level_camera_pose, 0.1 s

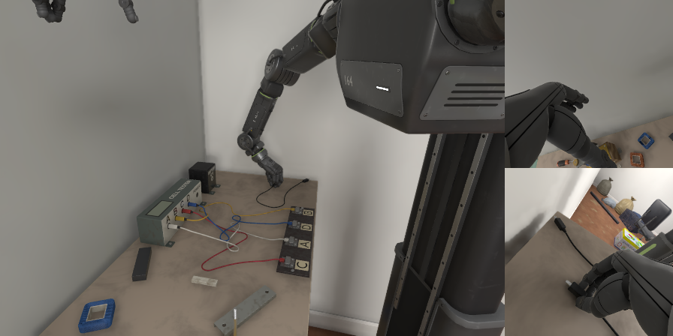R 91 474 1011, 4 100 8, 90 -1 -44, 7, tips 13 28 105, 20 49 106, 5 47 105, -8 34 55, -18 33 49. L -213 -44 432, 0 100 0, 100 0 9, 81, tips 13 10 103, 18 -89 104, 3 -90 105, -11 -90 102, -24 -88 86. Base. Camera 487, 0 37 93, 100 -1 0
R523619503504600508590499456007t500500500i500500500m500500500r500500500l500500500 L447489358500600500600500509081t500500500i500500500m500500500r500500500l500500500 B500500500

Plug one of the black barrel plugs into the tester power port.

R523619503504600508590500456000t501513496i499493498m500495498r500500498l501500499
